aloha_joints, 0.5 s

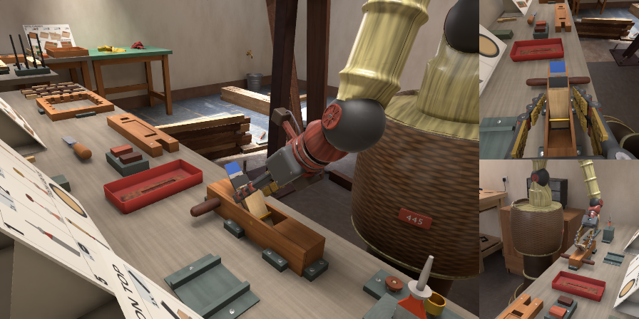R joints 12 0 73 87 -71 47 -28, 396 -275 873, -13 -68 -72, -98 18 1, 62. Torso joints 267. Camera 852 52 1209, -70 -57 -43, -63 78 2
[0.210, 0.001, 1.276, 1.510, -1.245, 0.826, -0.497, 0.47, 0.267]

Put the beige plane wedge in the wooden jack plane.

[0.125, -0.072, 1.199, 1.596, -1.125, 0.879, -0.561, 0.47, 0.267]
